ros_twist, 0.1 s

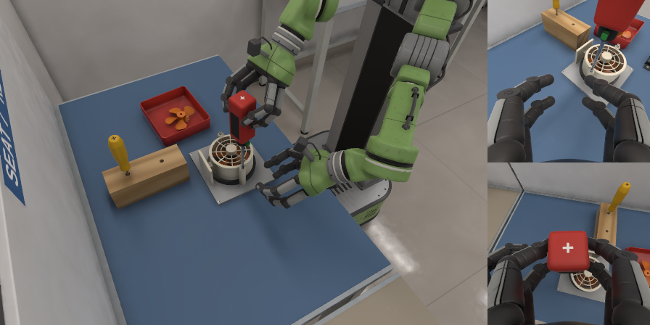R 575 200 249, 68 16 -72, 23 -97 1, 35, tips 18 -26 145, 18 25 146, -18 25 146, -18 -26 146. L 557 297 130, 54 -57 -62, -73 -68 0, 42, tips 19 29 147, 18 -29 146, -18 -29 146, -18 29 147. Base. Camera 818 650 747, -30 -54 -79, -88 48 1

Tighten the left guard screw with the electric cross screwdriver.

right_twist: {linear: {x: -0.001, y: -0.002, z: -0.011}, angular: {x: 0.00, y: 0.00, z: 0.00}}
right_gripper: {position: 0.020}
right_thumb: {thumb_x: 0.000, thumb_y: 0.000, thumb_z: 0.000}
right_index: {index_x: 0.000, index_y: 0.000, index_z: 0.000}
right_middle: {middle_x: 0.000, middle_y: 0.000, middle_z: 0.000}
right_ring: {ring_x: 0.000, ring_y: 0.000, ring_z: 0.000}
left_twist: {linear: {x: 0.000, y: 0.000, z: 0.000}, angular: {x: 0.00, y: 0.00, z: 0.00}}
left_gripper: {position: 0.042}
left_thumb: {thumb_x: 0.000, thumb_y: 0.000, thumb_z: 0.000}
left_index: {index_x: 0.000, index_y: 0.000, index_z: 0.000}
left_middle: {middle_x: 0.000, middle_y: 0.000, middle_z: 0.000}
left_ring: {ring_x: 0.000, ring_y: 0.000, ring_z: 0.000}
cmd_vel: {linear: {x: 0.000, y: 0.000}, angular: {z: 0.00}}
